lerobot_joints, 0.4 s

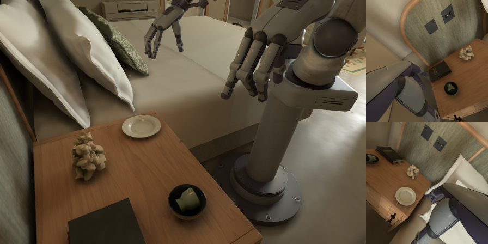R joints -38 52 94 -50 14 38, 547 158 235, 0 0 -100, 73 68 0, 106, tips 16 -12 136, 28 115 137, 5 116 138, -18 116 134. L joints 41 -5 126 -60 14 50, 318 587 327, 0 0 -100, -73 -68 0, 90, tips 17 12 136, 28 -115 137, 5 -74 133, -14 -76 133. Camera 418 939 487, 6 -81 -58, -99 -10 4
{"right_j1.pos": -37.9, "right_j2.pos": 51.6, "right_j3.pos": 94.4, "right_j4.pos": -50.5, "right_j5.pos": 13.9, "right_j6.pos": 37.7, "right_grip.pos": 100, "right_thumb_x.pos": 16.4, "right_thumb_y.pos": -12.1, "right_thumb_z.pos": 135.7, "right_index_x.pos": 28.4, "right_index_y.pos": 114.7, "right_index_z.pos": 137.3, "right_middle_x.pos": 5.5, "right_middle_y.pos": 115.7, "right_middle_z.pos": 137.9, "right_ring_x.pos": -17.6, "right_ring_y.pos": 115.8, "right_ring_z.pos": 133.9, "left_j1.pos": 40.9, "left_j2.pos": -4.7, "left_j3.pos": 126.2, "left_j4.pos": -59.6, "left_j5.pos": 13.9, "left_j6.pos": 49.7, "left_grip.pos": 85, "left_thumb_x.pos": 16.5, "left_thumb_y.pos": 12.2, "left_thumb_z.pos": 135.7, "left_index_x.pos": 28.4, "left_index_y.pos": -114.9, "left_index_z.pos": 137.3, "left_middle_x.pos": 5.5, "left_middle_y.pos": -74.2, "left_middle_z.pos": 132.8, "left_ring_x.pos": -14.1, "left_ring_y.pos": -76.4, "left_ring_z.pos": 132.9}

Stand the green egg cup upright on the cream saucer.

{"right_j1.pos": -37.9, "right_j2.pos": 51.6, "right_j3.pos": 94.4, "right_j4.pos": -50.5, "right_j5.pos": 13.9, "right_j6.pos": 37.7, "right_grip.pos": 100, "right_thumb_x.pos": 16.4, "right_thumb_y.pos": -12.1, "right_thumb_z.pos": 135.7, "right_index_x.pos": 28.4, "right_index_y.pos": 114.7, "right_index_z.pos": 137.3, "right_middle_x.pos": 5.5, "right_middle_y.pos": 115.7, "right_middle_z.pos": 137.9, "right_ring_x.pos": -17.6, "right_ring_y.pos": 115.8, "right_ring_z.pos": 133.9, "left_j1.pos": 40.9, "left_j2.pos": -4.7, "left_j3.pos": 126.2, "left_j4.pos": -59.6, "left_j5.pos": 13.9, "left_j6.pos": 49.7, "left_grip.pos": 68, "left_thumb_x.pos": 16.5, "left_thumb_y.pos": 12.1, "left_thumb_z.pos": 135.8, "left_index_x.pos": 28.4, "left_index_y.pos": -113.9, "left_index_z.pos": 137.3, "left_middle_x.pos": 5.5, "left_middle_y.pos": -36.8, "left_middle_z.pos": 99.0, "left_ring_x.pos": -11.1, "left_ring_y.pos": -31.6, "left_ring_z.pos": 92.0}
